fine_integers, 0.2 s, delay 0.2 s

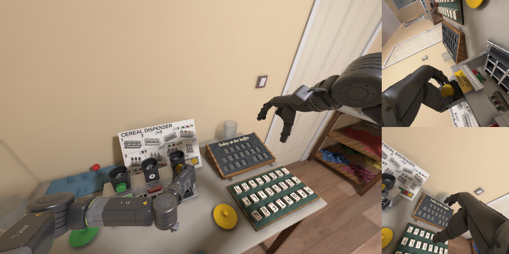R 489 -195 440, 17 5 -98, 92 36 17, 89, tips 15 -6 125, 24 98 126, 6 99 126, -10 40 66, -22 39 59. L 491 109 190, 83 47 -29, -49 87 0, 26, tips 14 -24 124, 23 -64 125, 5 -66 125, -10 -43 56, -22 -42 51. Base. Head 8 32. Camera 82 9 677, 84 11 -53, 13 -99 0
48899,-19461,43982,17046,24966,2044,8929,1514,-568,12456,2393,9820,12597,585,9902,12559,-984,4030,6608,-2161,3883,5914,49123,10903,19008,-4779,18140,3534,2584,1416,-2406,12362,2315,-6415,12520,542,-6567,12471,-980,-4279,5554,-2204,-4173,5088,0,0,0,1323,5553

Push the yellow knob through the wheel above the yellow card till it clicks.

49155,-19421,43896,17049,24966,2049,8924,1519,-564,12458,2395,9908,12588,585,9958,12562,-993,4052,6603,-2140,3879,5914,48465,10668,18474,-4719,17773,3621,1088,1983,-6471,10663,2044,-4398,11795,522,-4750,11718,-993,-4257,5566,-2171,-4174,5091,41,16,1,1317,5553
